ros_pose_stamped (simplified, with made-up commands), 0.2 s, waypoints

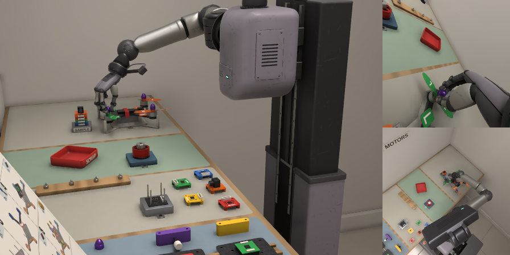R 358 -433 79, -2 -1 -100, 93 38 -2, 11, tips 13 27 104, 20 51 106, 6 51 105, -8 36 47. Base. Camera 571 1147 523, -28 -91 -31, -95 30 -1
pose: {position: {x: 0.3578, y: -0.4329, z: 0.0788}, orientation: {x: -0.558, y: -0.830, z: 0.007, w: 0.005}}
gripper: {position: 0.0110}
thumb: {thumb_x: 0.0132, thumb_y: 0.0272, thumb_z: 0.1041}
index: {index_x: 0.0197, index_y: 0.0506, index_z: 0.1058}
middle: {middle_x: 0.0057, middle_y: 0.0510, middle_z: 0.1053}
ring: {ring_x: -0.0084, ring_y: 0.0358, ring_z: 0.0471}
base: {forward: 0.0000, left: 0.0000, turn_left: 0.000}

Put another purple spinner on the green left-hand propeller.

pose: {position: {x: 0.3576, y: -0.4316, z: 0.0781}, orientation: {x: -0.721, y: -0.693, z: -0.001, w: 0.000}}
gripper: {position: 0.0004}
thumb: {thumb_x: 0.0154, thumb_y: 0.0338, thumb_z: 0.1021}
index: {index_x: 0.0184, index_y: 0.0441, index_z: 0.1037}
middle: {middle_x: 0.0055, middle_y: 0.0472, middle_z: 0.1039}
ring: {ring_x: -0.0084, ring_y: 0.0358, ring_z: 0.0470}
